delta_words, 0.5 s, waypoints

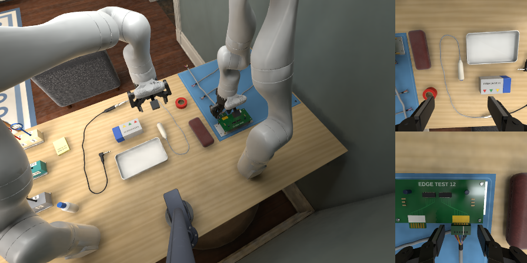R 115 752 507, 0 100 0, -89 0 -46, 56. L -165 605 444, 0 100 0, -91 0 -41, 85. Camera 1608, 0 88 48, 100 0 0

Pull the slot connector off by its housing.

R right 0 tipaway 0 close 45
